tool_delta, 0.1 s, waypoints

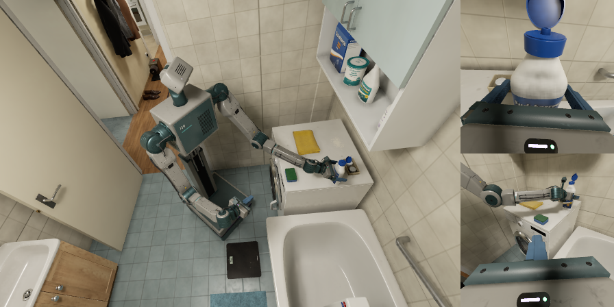R -41 1093 555, 65 35 68, 72 0 -69, 0. L 522 1199 747, 95 31 -7, -7 0 -100, 110. Camera 1305, -11 77 62, 99 14 0

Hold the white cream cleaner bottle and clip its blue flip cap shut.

R500499501499501500501 L500500499499500500460
